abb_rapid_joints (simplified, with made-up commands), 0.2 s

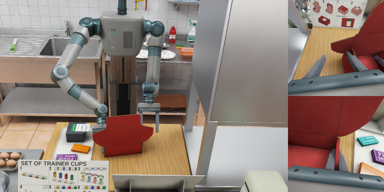R joints 66 22 -116 85 0 -52 107, 735 -79 31, 78 14 -61, 18 -98 0, 9. L joints 18 -2 -7 109 -6 -90 18, 684 187 150, 62 3 -79, 18 -98 11, 85. Torso joints 928. Base. Camera 2089 94 1264, -85 3 -53, 2 100 3
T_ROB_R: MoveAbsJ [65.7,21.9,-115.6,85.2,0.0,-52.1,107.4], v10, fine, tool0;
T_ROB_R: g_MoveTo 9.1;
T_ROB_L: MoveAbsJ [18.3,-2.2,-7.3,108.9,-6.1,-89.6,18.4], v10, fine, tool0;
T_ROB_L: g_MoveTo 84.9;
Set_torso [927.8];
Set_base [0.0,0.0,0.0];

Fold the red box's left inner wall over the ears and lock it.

T_ROB_R: MoveAbsJ [65.6,21.8,-115.5,85.2,0.0,-52.5,107.5], v10, fine, tool0;
T_ROB_R: g_MoveTo 0.0;
T_ROB_L: MoveAbsJ [16.7,-4.2,-14.2,107.3,-16.7,-83.7,20.9], v150, fine, tool0;
T_ROB_L: g_MoveTo 85.0;
